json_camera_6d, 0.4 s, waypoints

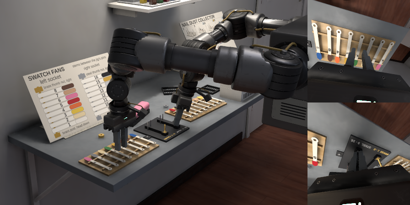R 87 74 1713, -26 89 36, 0 37 -93, 4. L -110 144 1501, 0 93 37, -62 29 -73, 21. Base. Camera 743, 0 -93 -37
{"right": {"position": [0.087, 0.074, 1.713], "rotation": [0.965, 0.243, 0.095, -0.003, 0.374, -0.927], "gripper": 0.004}, "left": {"position": [-0.110, 0.144, 1.501], "rotation": [0.785, 0.230, -0.575, -0.619, 0.293, -0.728], "gripper": 0.021}, "base": [0.000, 0.000, 0.000]}

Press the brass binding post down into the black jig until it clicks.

{"right": {"position": [0.087, 0.074, 1.713], "rotation": [0.967, 0.233, 0.098, 0.004, 0.374, -0.927], "gripper": 0.000}, "left": {"position": [-0.113, 0.162, 1.510], "rotation": [0.780, 0.232, -0.581, -0.626, 0.291, -0.723], "gripper": 0.021}, "base": [0.000, 0.000, 0.000]}
